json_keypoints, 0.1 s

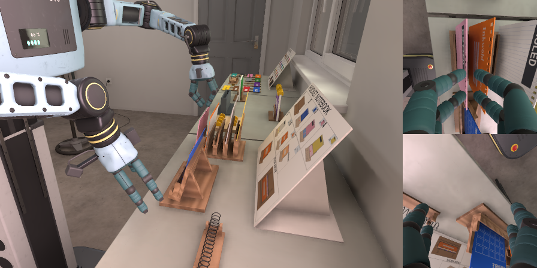R 366 -105 111, 25 28 -93, -75 66 0, 112, tips 19 -66 131, 19 66 131, -19 66 131, -19 -66 131. L 420 334 182, 14 0 -99, 99 1 14, 10, tips 19 13 131, 19 -13 131, -19 -13 131, -19 13 131. Base. Camera 603 -532 434, -20 90 -39, 97 23 1
{"right": {"points": [336.6, -138.0, 222.6, 415.3, -148.2, 111.1, 316.8, -60.8, 111.3], "thumb": [18.6, -65.9, 131.1], "index": [18.6, 65.7, 131.2], "middle": [-18.6, 65.7, 131.2], "ring": [-18.6, -65.7, 131.2]}, "left": {"points": [403.2, 334.0, 300.6, 434.8, 334.4, 183.9, 405.0, 334.1, 179.7], "thumb": [18.6, 13.3, 131.1], "index": [18.6, -13.0, 131.2], "middle": [-18.6, -12.9, 130.9], "ring": [-18.6, 13.4, 131.2]}, "base": [0.0, 0.0, 0.000]}

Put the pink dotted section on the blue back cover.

{"right": {"points": [336.5, -137.9, 222.7, 415.2, -148.2, 111.2, 316.7, -60.8, 111.4]}, "left": {"points": [402.8, 334.3, 290.9, 434.5, 334.7, 174.2, 404.5, 334.4, 170.0], "thumb": [18.6, 12.9, 130.5], "index": [18.6, -12.7, 131.2], "middle": [-18.6, -12.5, 131.0], "ring": [-18.6, 13.6, 131.3]}}
